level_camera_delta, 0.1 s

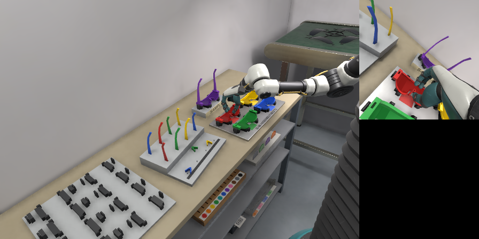R 179 639 981, -2 100 2, -77 -3 63, 17, tips 15 31 124, 24 62 126, 6 63 126, -10 40 66, -21 39 59. Base. Camera 697, -5 56 82, 100 9 0

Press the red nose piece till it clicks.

R499500500500500500499t500499500i500500500m500500500r500500500l500499500 B500500500
